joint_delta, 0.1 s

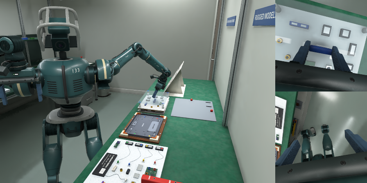R joints 130 37 -100 103 -56 97 -115, 392 -140 344, 0 0 -100, 0 -100 0, 110. L joints 51 134 -119 75 -49 72 155, -161 639 94, -23 -34 -91, -83 56 1, 51. Torso joints 366. Base. Camera 1188 72 616, -90 28 -32, 30 95 0

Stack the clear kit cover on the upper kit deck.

L502495500492505508501490
